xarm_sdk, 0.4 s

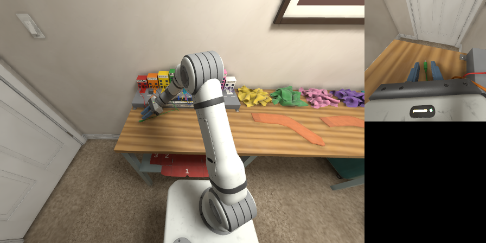R 501 392 48, -30 78 -54, 93 37 1, 30. Base. Camera 1 152 578, 65 1 -76, 2 -100 0
arm.set_servo_cartesian([501.0, 392.4, 47.8, 179.0, -57.0, 112.5])
arm.set_gripper_position(228)
base.move(0.0, 0.0, 0.0)

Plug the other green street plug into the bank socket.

arm.set_servo_cartesian([498.8, 397.0, 37.8, 179.1, -56.9, 112.4])
base.move(-0.1, -0.1, 0.0)
